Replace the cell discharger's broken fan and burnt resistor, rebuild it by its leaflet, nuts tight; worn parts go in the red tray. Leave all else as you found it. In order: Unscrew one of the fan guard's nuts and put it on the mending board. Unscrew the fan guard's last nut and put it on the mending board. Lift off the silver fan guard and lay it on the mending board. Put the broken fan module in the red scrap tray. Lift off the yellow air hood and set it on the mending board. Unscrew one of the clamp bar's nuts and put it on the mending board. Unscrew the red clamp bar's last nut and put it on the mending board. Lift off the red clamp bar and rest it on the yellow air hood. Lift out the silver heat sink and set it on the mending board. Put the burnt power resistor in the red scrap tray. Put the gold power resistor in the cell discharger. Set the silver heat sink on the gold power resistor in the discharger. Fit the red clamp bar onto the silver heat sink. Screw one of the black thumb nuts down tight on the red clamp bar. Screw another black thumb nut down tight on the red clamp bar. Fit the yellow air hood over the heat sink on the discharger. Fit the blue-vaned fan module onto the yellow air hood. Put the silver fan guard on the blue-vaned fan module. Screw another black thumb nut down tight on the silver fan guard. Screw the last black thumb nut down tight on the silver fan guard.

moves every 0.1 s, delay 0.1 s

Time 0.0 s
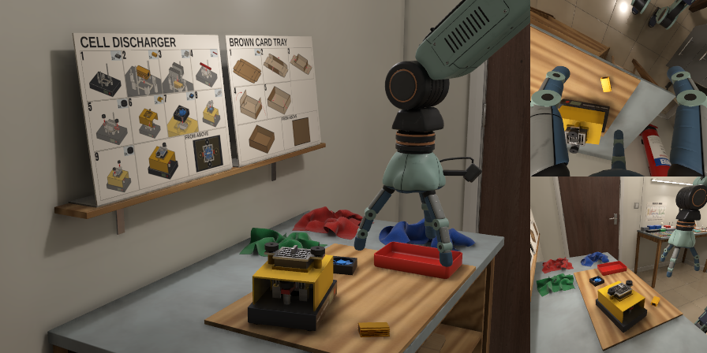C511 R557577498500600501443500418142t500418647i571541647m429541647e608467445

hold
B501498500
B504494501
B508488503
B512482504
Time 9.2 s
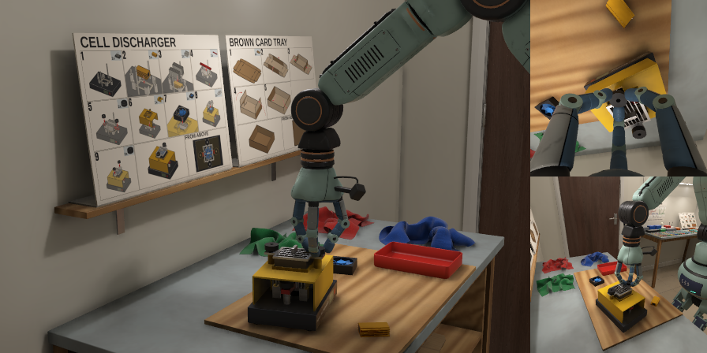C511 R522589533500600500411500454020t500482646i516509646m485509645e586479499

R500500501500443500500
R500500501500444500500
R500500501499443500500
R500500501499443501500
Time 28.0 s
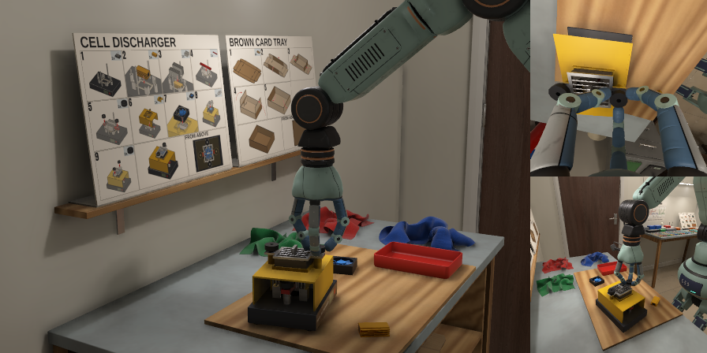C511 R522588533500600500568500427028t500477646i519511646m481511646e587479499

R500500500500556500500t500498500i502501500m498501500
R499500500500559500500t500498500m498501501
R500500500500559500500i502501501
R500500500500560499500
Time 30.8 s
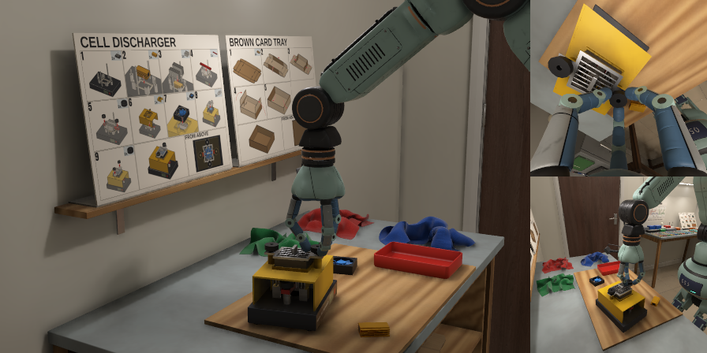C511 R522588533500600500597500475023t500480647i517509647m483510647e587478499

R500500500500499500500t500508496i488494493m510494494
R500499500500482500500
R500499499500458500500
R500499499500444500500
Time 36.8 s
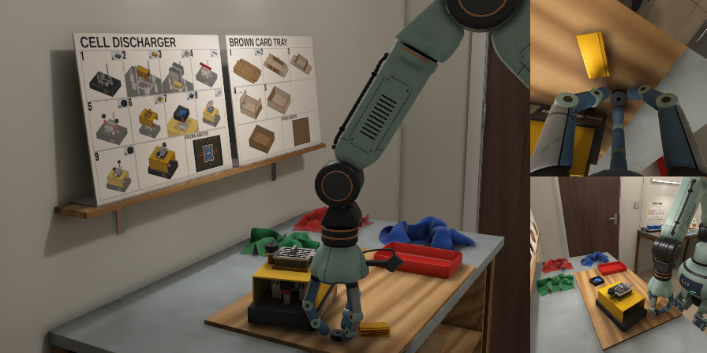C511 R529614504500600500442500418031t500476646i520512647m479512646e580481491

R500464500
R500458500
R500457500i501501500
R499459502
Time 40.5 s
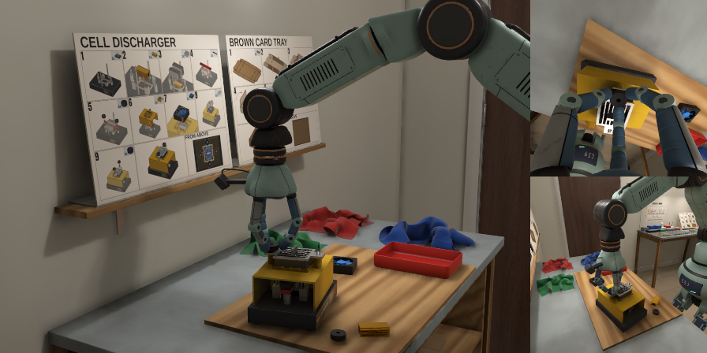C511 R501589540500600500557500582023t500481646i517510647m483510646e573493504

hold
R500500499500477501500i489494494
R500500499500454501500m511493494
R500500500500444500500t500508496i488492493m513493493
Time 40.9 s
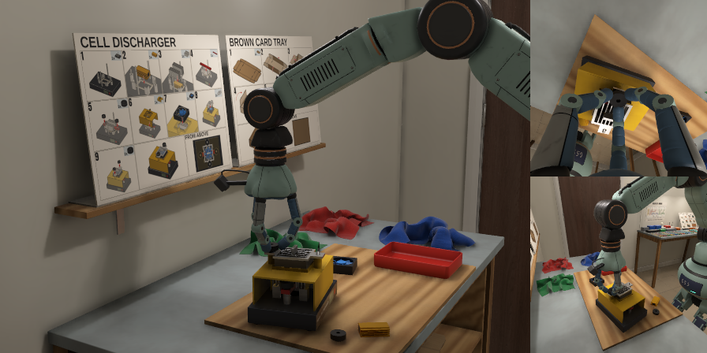C511 R501589540500600500527500596021t500482646i516510646m483509646e573493504

R500500500500444500500t500510496i487491493m515493493
R501500500500444500500t500511495i486491492m516492492
R501500500500443500500
R500500500500443500500
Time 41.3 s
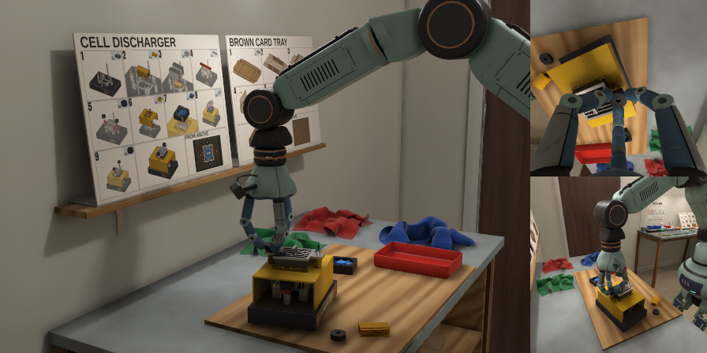C511 R501589540500600500456500590020t500482646i516509646m484509646e573493504

R500500500499443500500m515492492
R500500500499444500500
R500500500500444501500
R500500500500445501500
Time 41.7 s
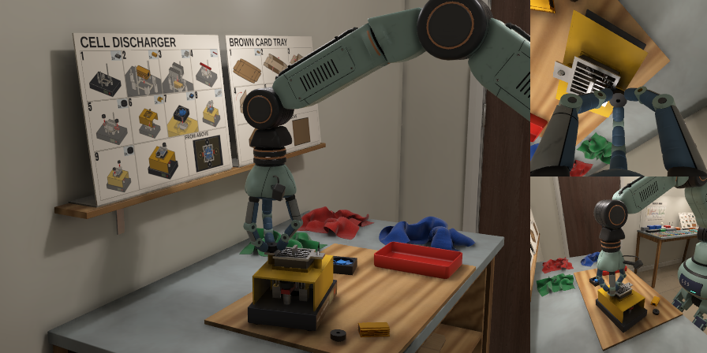C511 R501589540500600500401500516020t500482646i516509646m484509646e573493504

R500500500500444500500
R500500501500443500500
R500500501500443500500
R500500501500444500500
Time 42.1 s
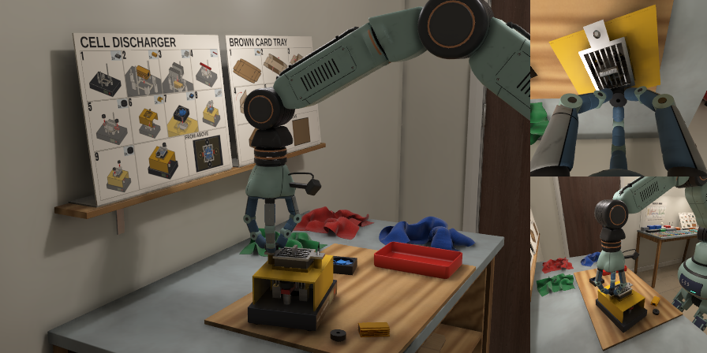C511 R501589540500600500417500445020t500482646i516509646m484509646e573493504

R500500500500445500500
R499500500499444500500
R499500500499443500500
R499500500500443501500
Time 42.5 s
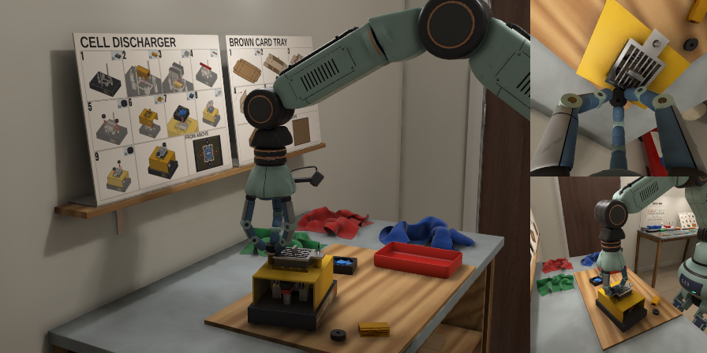C511 R502589540500600500484500401020t500482646i516509646m484509646e573493504

R499500500500443501500t500508496i489493494m511494494
R499500500500443500500t500503499i496498498m504498498
R499500500500446500500t500499500i501501500m499500500
R500500500500467500500t500497500i502501500m497501500
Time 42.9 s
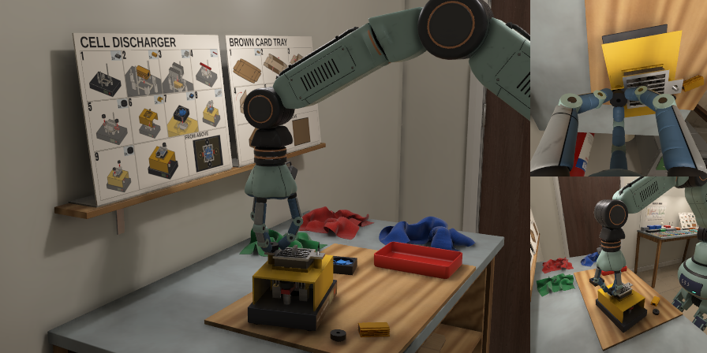C511 R501589540500600500563500422022t500482646i517510646m484510646e573493504

R500500500500492500500t500495500i503501500m496502500
R500500500500523500500
R500500500500547500500t500498500i502501500
R500500500500559500500t500499500i502501500
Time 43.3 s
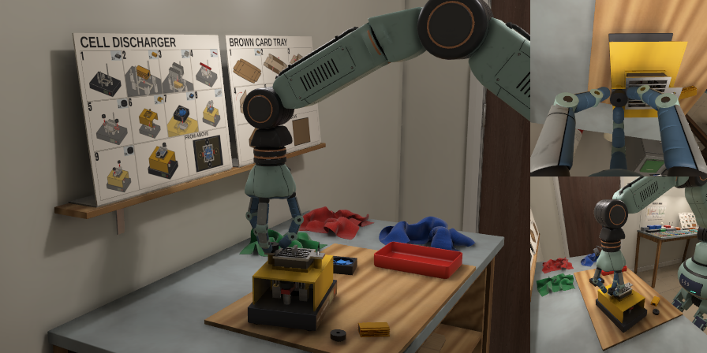C511 R501589540500600500549500413030t500477646i520511646m480511646e573493504

R500500500500559500500t500499500i502501500m499501500
R500500500500561500500
R500500500500559499500t500498501m499501501
R500500500500560499500
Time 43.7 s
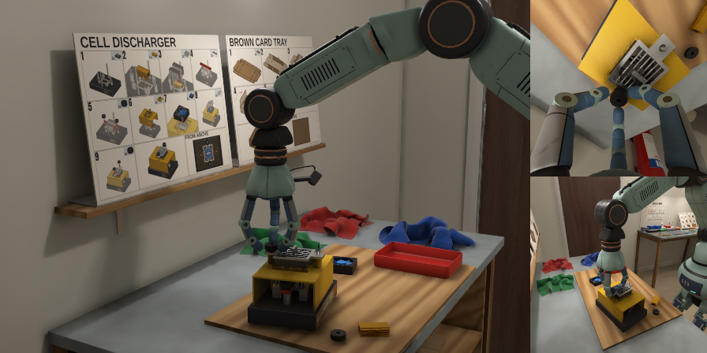C511 R501589540500600500473500404033t500476646i522512646m479512646e573493504

R500501500500559500500i500501500
R500500500500559500500
R500500500500561499500
R500500500500560499500
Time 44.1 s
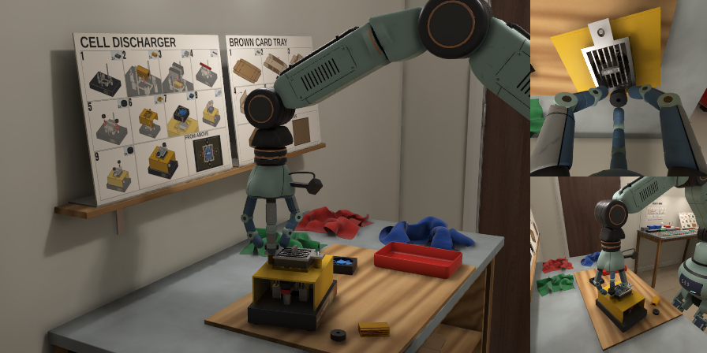C511 R501589540500600500404500471034t500474647i522513646m478513647e573493504

R500500500500560500500
R500500500500560500500
R500500500500560499500
R500500500500561499500
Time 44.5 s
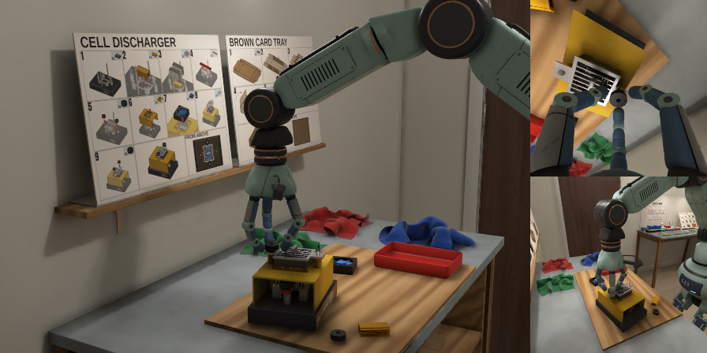C511 R501589540500600500417500556034t500474647i522513646m478513647e573493504

R500500500501560500500
R500500500501559500500
R500500500500559500500
R500500500500559500500
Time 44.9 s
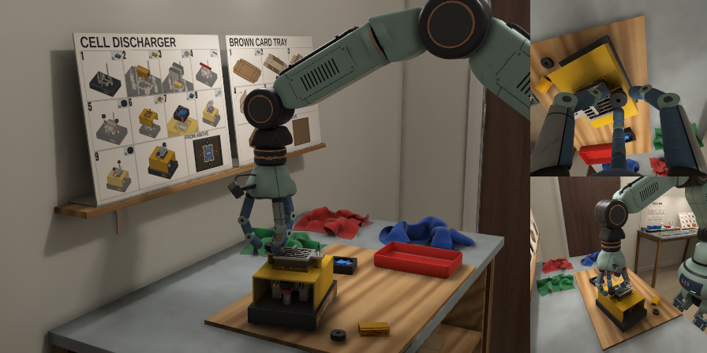C511 R501589540500600500481500598034t500474647i522513646m478513647e573493504

R500500500500560500500
R500500500500561499500
R500500500500560499500
R500500500501560500500
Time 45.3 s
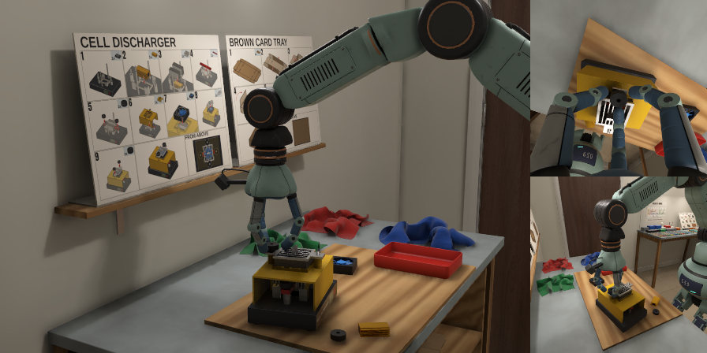C511 R501589540500600500564500577034t500474647i522513646m478513647e573493504

R500500500501561500500t500505500i496498500m505497500
R500500500500559500500
R500500500500555500500t500505500i496497500m505497500
R500500500500535499500t500505500i496497500m504497499
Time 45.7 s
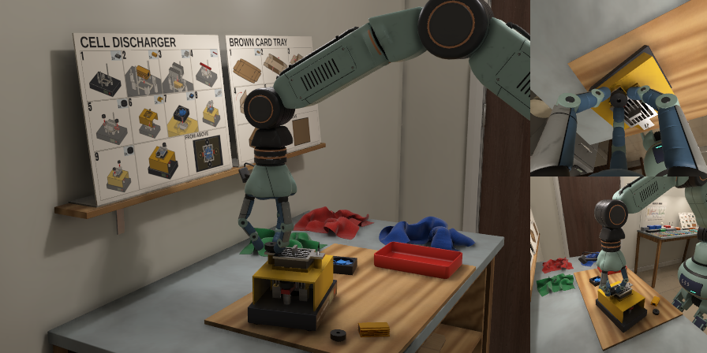C511 R501589540500600500600500498027t500479647i519511646m482511647e573493504

Rt500501500i500499500m502498499
R500500500500502500500t500504498i496497498m506495497
Rt500507496i491495495m510493494
Rt500509496i489494495m512492494
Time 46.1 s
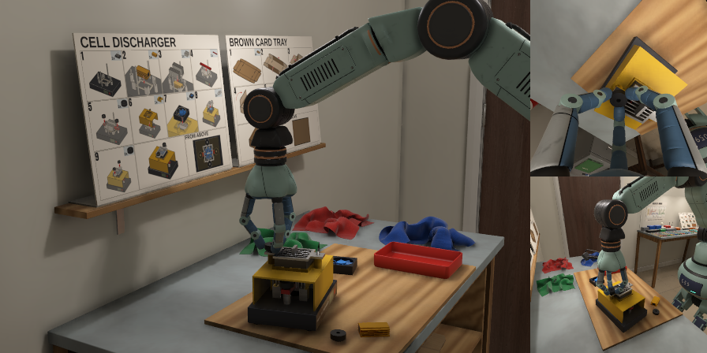C511 R501589540500600500597500476022t500481646i517509646m484510647e573493504

R499500500500495500500i490495495
R500499500500475500500t500507497
R500499499500453500500
R500500499500443501500t500508496i491494495m511492494
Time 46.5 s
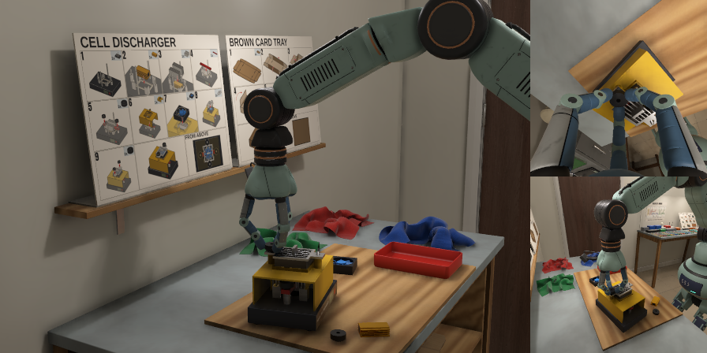C511 R501589540500600500599500512021t500482646i515510646m484510646e573493504

R500499500500440501500t500509496i490492494m513492493
R500499500500439500500t500510495i488491493m515491492
R500499499500440500500t500511495m516490491
R500499499499440500500m515490491
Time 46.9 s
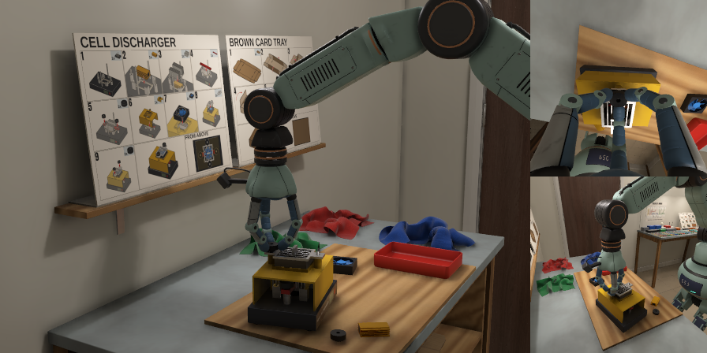C511 R501589540500600500552500585020t500482646i515510645m485510646e573493504

R500499499499440500500
R500499499499440500500
R500499499500440501500
R500499499500440501500
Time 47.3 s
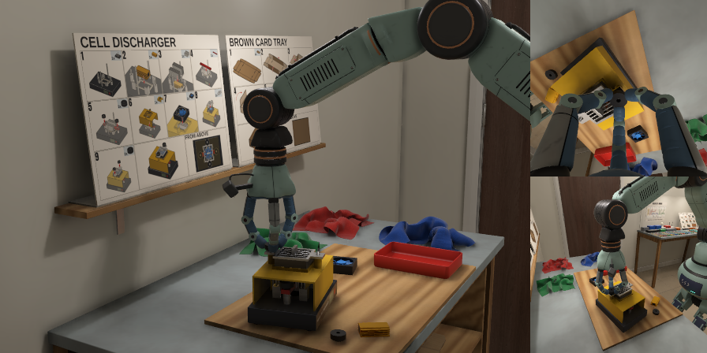C511 R501589540500600500466500594020t500482646i515510645m485510646e573493504

R500499499500440500500
R500499499499440500500
R500499499499440500500
R501499500500441500500
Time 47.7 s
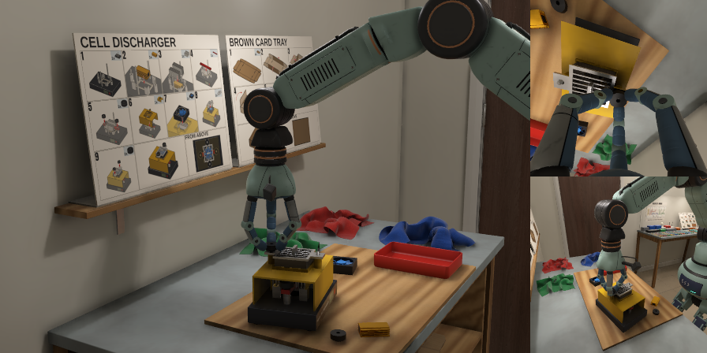C511 R501589540500600500405500532020t500482646i515510645m484509646e573493504

R501499499500440500500
R500499499500440500500i489490493
R500499500499441500500
R501499500499441500500
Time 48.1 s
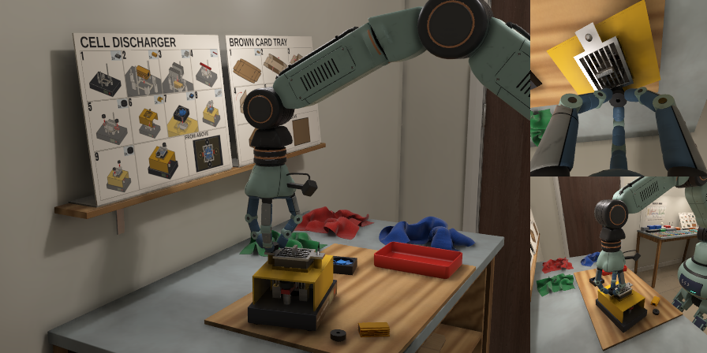C511 R501589540500600500416500445020t500481646i515509645m485509646e573493504

R501499500500441501500
R500499500500440501500
R500499500500440500500
R500499500500440500500
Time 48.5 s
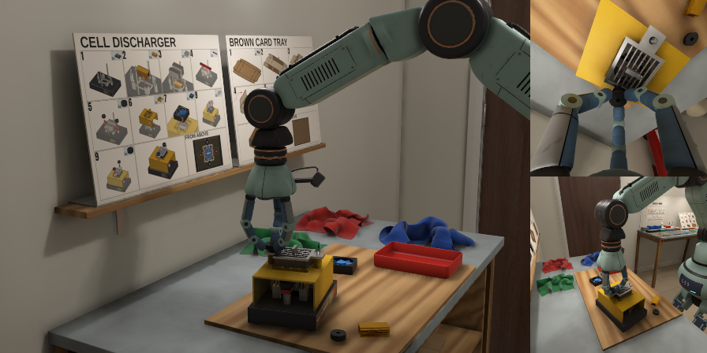C511 R501589540500600500478500402020t500481646i515509645m485509646e573493504

R500499500500440500500t500509496i491493495m511493494
R500499500500441501500t500503499i497498499m504498499
R500499500500445501500t500499500i501501500m499500500
R500500500500465500500t500497500i502501500m497501500
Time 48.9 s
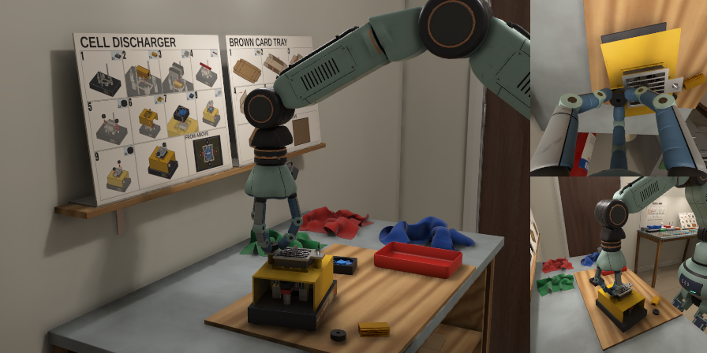C511 R501589540500600500569500427022t500481646i516510646m484510647e573493504

R500500500500490500500t500495500i504502500m496502500
R500500500500522500500
R500500500500547500500t500498500
R500500500500558499500t500499500m498501500
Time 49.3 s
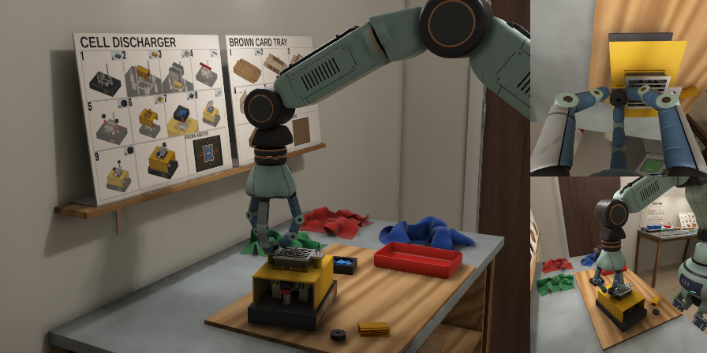C511 R501589540500600500559500419030t500476646i520512646m481512647e573493504

R500500500500561499500t500499500i501501500m498501500
R500500500500560500500i502501501
R500500500500561500500
R500500500500560500500
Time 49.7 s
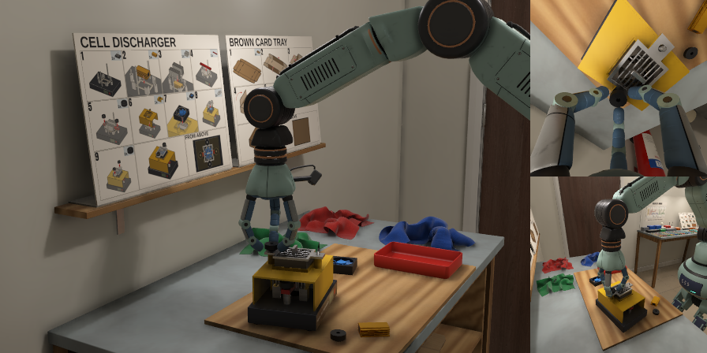C511 R501588540500600500463500407034t500475646i521513647m479513647e573493504

R500500500500560499500
R500500500500559499500
R500500500500560500500
R500500500500559500500
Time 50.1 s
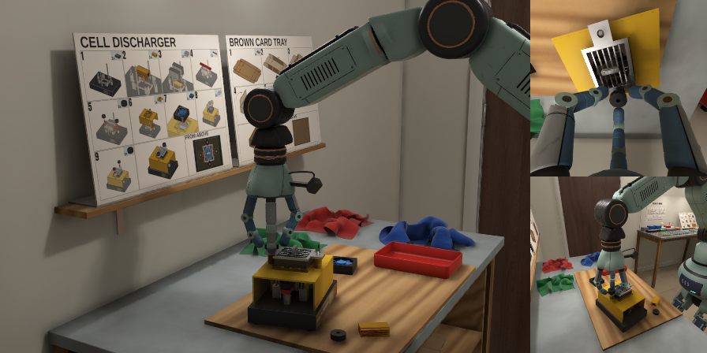C511 R501589540500600500404500470034t500475646i522513647m478513647e573493504

R500500500500560499500
R500500500500560499500
R500500500500561500500
R500500500501559500500
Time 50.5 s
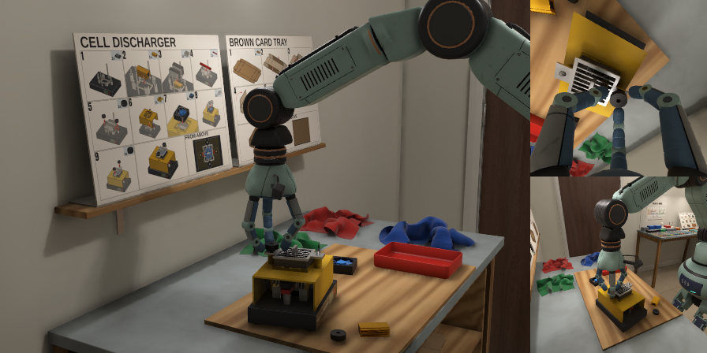C511 R501589540500600500412500547034t500475646i522513647m478513647e573493504

R500500500501560500500
R500500500500559500500
R500500500500559500500
R500500500500559499500
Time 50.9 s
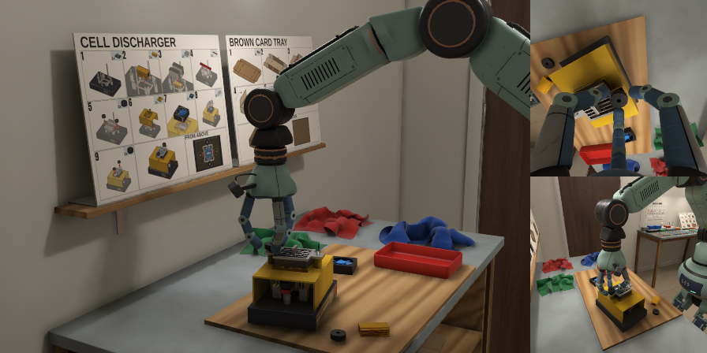C511 R501588540500600500482500598034t500475646i522513647m478513647e573493504

R500500500500559500500
R500500500500560500500
R500500500500560500500
R500500500500560499500
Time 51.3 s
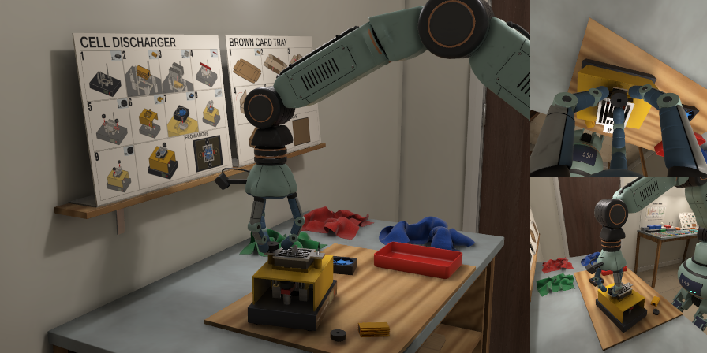C511 R501588540500600500565500576034t500475646i522513647m478513647e573493504

R500500500500559499500t500504501i495497500m505497500
R500500500501561500500
R500500500501557500500t500505500i495497500
R500500500500534500500t500502499i498499499m502499499
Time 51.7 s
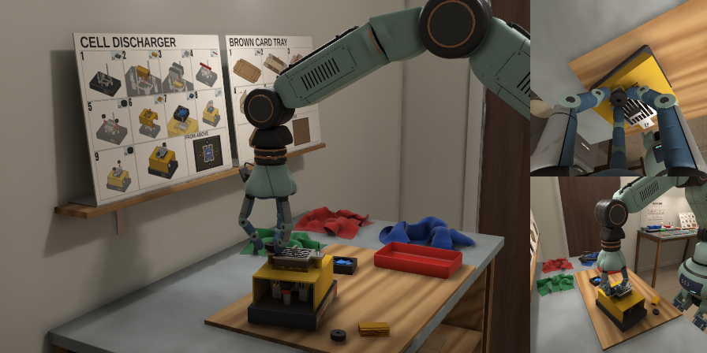C511 R501589540500600500599500489025t500479647i518510647m482511647e573493504

R500500500500513500500t500505498i494496497m506496497
Rt500509496i488493494m512493494
Rt500513494i483491491m516490491
R500500500500496500500
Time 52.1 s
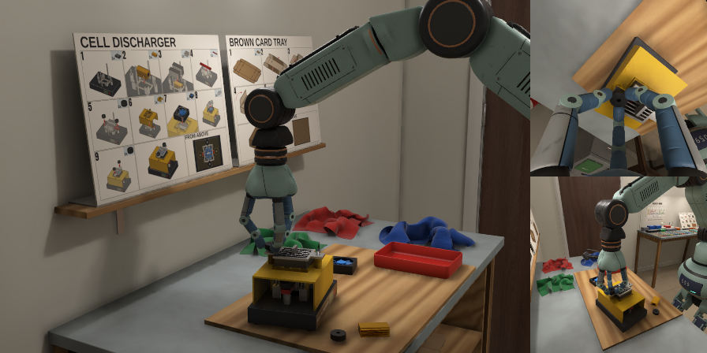C511 R501589540500600500597500477021t500481646i516509646m484509646e573493504

R500500500500476500500
R500499500500453500500m515492492
R500499500500441500500i485491492
R500499500500440500500m516494492
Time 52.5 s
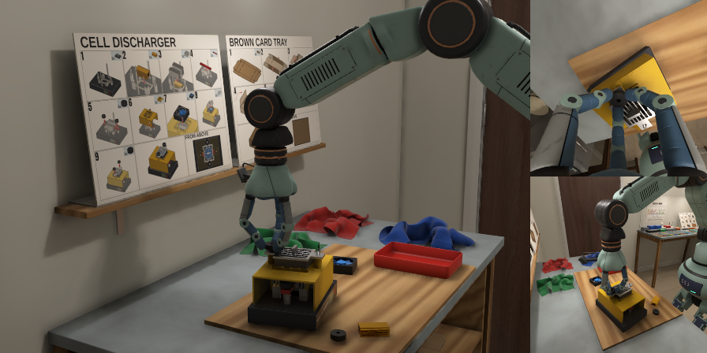C511 R501589540500600500597500524020t500482646i515510646m484508646e573493504

R500499500500441500500
R500499500499440500500
R500499500499440500500
R500499500499440501500i485490491
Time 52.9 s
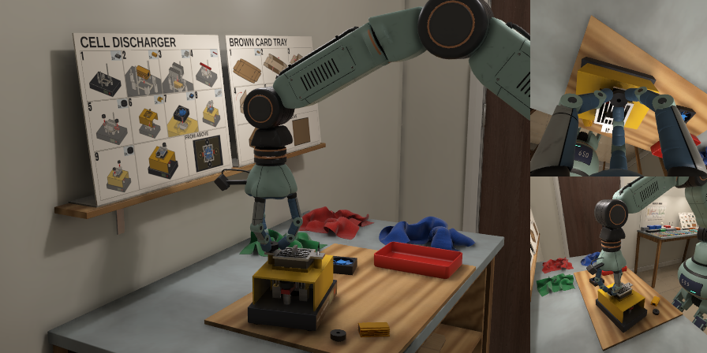C511 R502589540501600500533500594020t500482646i516510646m484509646e573493504

R500499500500439501500
R500499500500439501500
R500499499500441500500
R500499499500441500500
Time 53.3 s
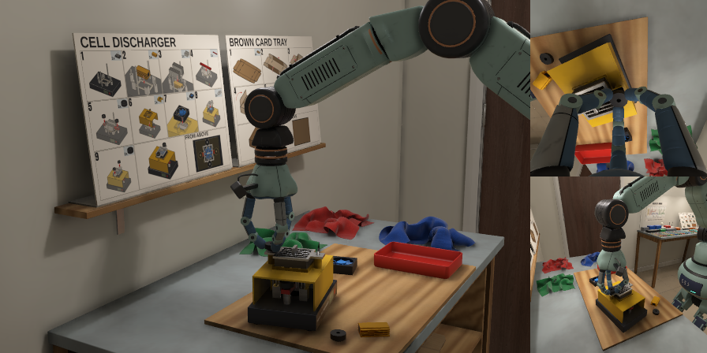C511 R502589540500600500456500590020t500482646i516509646m484509646e574493504

R500499499499439500500
R500499499499440500500
R500499499500439500500
R500499499500440500500
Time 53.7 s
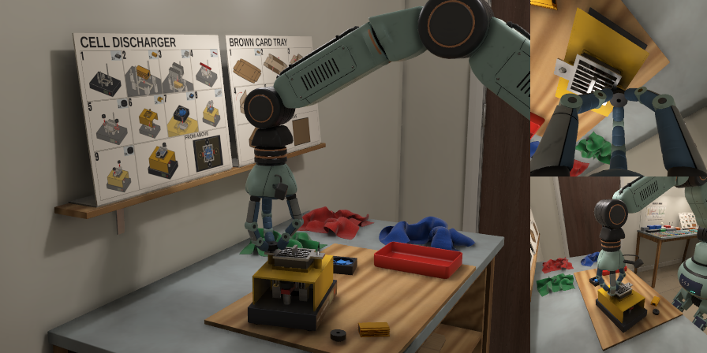C511 R501589540500600500402500522020t500482646i516509646m484509646e573493504

R500499499500440500500
R500499499499440500500
R500499499499439500500
R500499499500440500500i486490492m517495492
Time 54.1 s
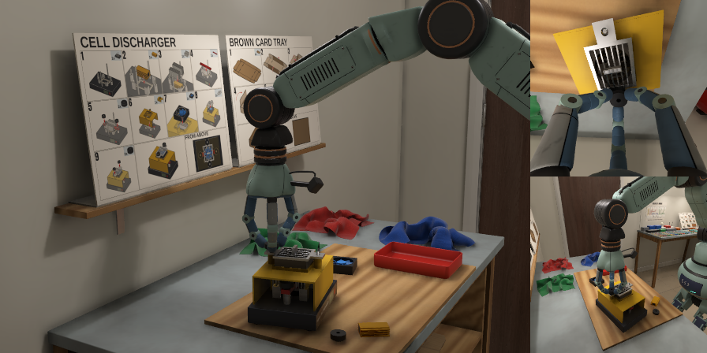C511 R501589540500600500430500429020t500482646i516509646m484508646e573493504

R500499499500440501500
R501499499500440501500
R501499499500441500500
R501499499500439500500t500508496i489493494m512495494
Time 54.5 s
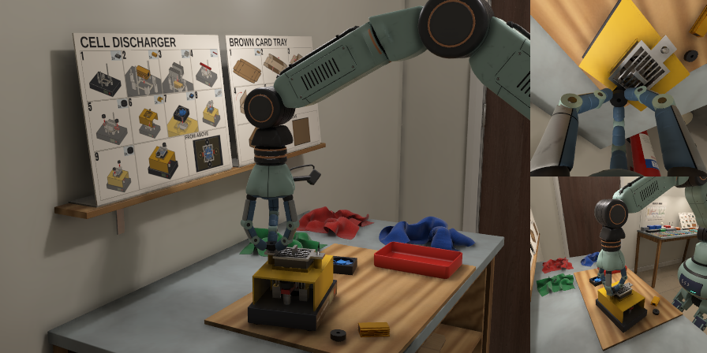C511 R501588540500600500511500401020t500482646i516509646m485509646e573493504

R501499500500439500500t500503499i496498498m504498498
R501499500500445500500t500499500i501501500m499501500
R500500500500466500500t500497500i503501500m498502500
R500500500500490500500t500496500i504502500m497503500
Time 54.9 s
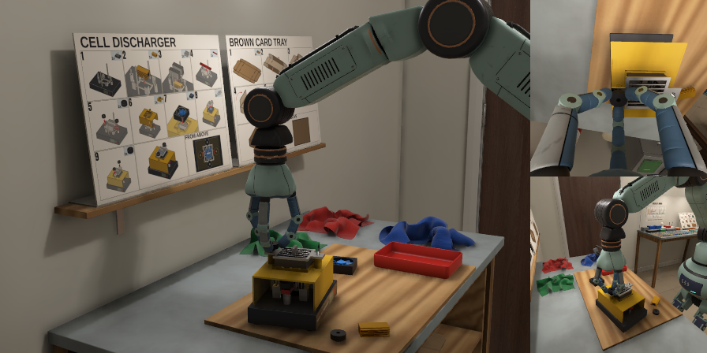C511 R501588540500600500576500435024t500480646i518510646m483510646e573493504

R500500500500523500500
R500500500500547500500i503501500m497502500
R500500500500558500500t500498500i502501500
R500500500500560500500i501501500m498501500
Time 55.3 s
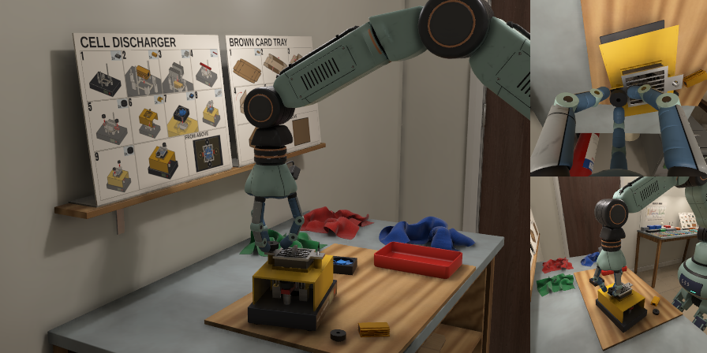C511 R501588540500600500529500404031t500476646i521511646m480512646e573493504

R500500500500560499500i501501500
R500500500500560499500
R500500500500561500500
R500500500500560500500
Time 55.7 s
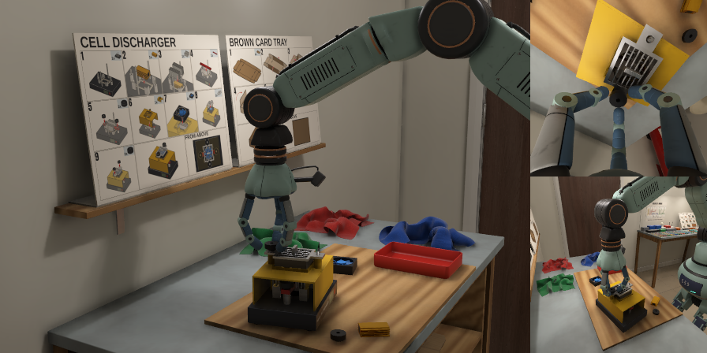C511 R501588540500600500453500412034t500475646i522512646m479513646e573493504

R500500500500559499500
R500500500500561499500
R500500500500560500500
R500500500500559500500
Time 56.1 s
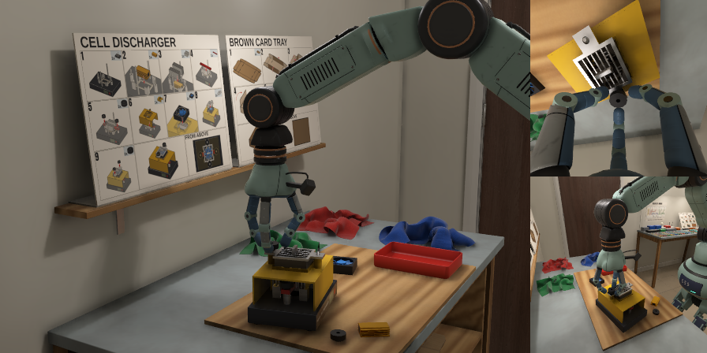C511 R501588540500600500402500482034t500475646i522512646m479513646e573493504

R500500500500560500500
R500500500500560499500
R500500500500559499500
R500500500501560500500
